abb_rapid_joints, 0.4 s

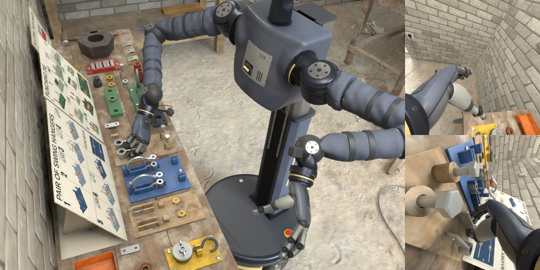R joints 54 52 -85 112 20 -35 -3, 541 -138 22, 64 -15 -75, 23 97 0, 19, tips 15 30 125, 24 64 126, 6 63 126, -9 40 66, -21 39 60. L joints 70 105 -76 136 35 -69 156, 448 483 247, 78 -13 -61, -4 -99 15, 96, tips 15 12 123, 21 -106 124, 4 -106 125, -13 -107 122, -28 -104 102. Torso joints 739. Base. Camera 864 797 1025, -41 -60 -69, -84 54 3
T_ROB_R: MoveAbsJ [54.4,51.9,-84.8,112.4,20.3,-34.6,-3.2], vmax, fine, tool0;
T_ROB_R: g_MoveTo 18.7;
T_ROB_R: Set_thumb [15.1,30.0,124.7];
T_ROB_R: Set_index [23.7,64.2,125.6];
T_ROB_R: Set_middle [5.9,63.2,125.5];
T_ROB_R: Set_ring [-9.5,40.4,66.4];
T_ROB_R: Set_little [-21.3,38.7,59.6];
T_ROB_L: MoveAbsJ [69.9,105.0,-75.6,136.1,35.1,-68.5,156.1], vmax, fine, tool0;
T_ROB_L: g_MoveTo 96.0;
T_ROB_L: Set_thumb [15.0,12.0,123.1];
T_ROB_L: Set_index [21.1,-105.7,124.2];
T_ROB_L: Set_middle [4.0,-106.2,125.3];
T_ROB_L: Set_ring [-12.6,-106.9,121.5];
T_ROB_L: Set_little [-28.2,-104.4,102.2];
Set_torso [738.9];
Set_base [0.0,0.0,0.0];

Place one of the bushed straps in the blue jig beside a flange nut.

T_ROB_R: g_MoveTo 3.4;
T_ROB_R: Set_thumb [15.2,38.6,124.7];
T_ROB_R: Set_index [23.8,55.4,125.8];
T_ROB_R: Set_middle [5.9,54.9,125.7];
T_ROB_R: Set_ring [-9.5,40.5,66.5];
T_ROB_R: Set_little [-21.1,38.6,59.6];
Set_base [0.2,0.0,0.0];
